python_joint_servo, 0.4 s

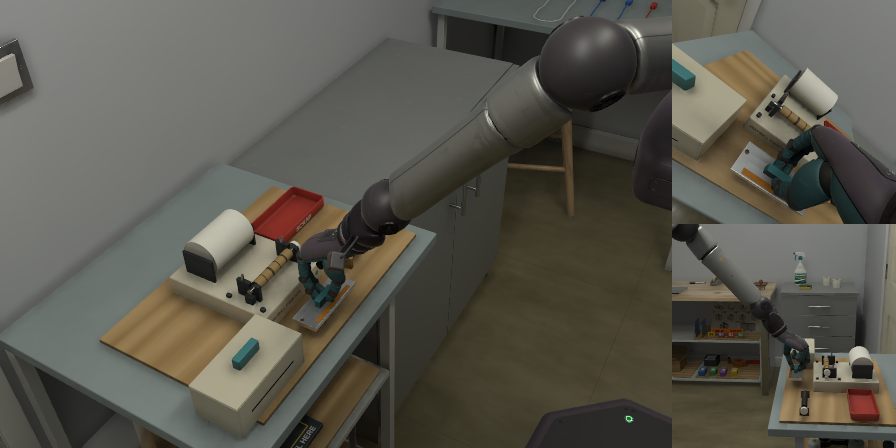R joints -68 78 -36 80 27 6 36, 531 377 902, 0 0 -100, 100 6 0, 8, tips 15 34 124, 23 57 125, 7 57 126, -10 41 57, -22 42 51. Torso joints 883. Camera -15 1057 1732, 47 -63 -62, -82 -57 -5
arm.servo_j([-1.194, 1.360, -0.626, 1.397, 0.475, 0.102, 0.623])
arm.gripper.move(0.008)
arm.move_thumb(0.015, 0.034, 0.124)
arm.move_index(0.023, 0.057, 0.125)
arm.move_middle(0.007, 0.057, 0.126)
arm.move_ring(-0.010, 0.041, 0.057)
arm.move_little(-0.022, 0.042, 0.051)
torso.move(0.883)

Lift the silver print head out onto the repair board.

arm.servo_j([-1.194, 1.430, -0.618, 1.360, 0.492, 0.079, 0.645])
arm.gripper.move(0.000)
arm.move_thumb(0.015, 0.043, 0.122)
arm.move_index(0.023, 0.053, 0.125)
arm.move_middle(0.006, 0.052, 0.124)
arm.move_ring(-0.011, 0.042, 0.057)
arm.move_little(-0.021, 0.041, 0.052)
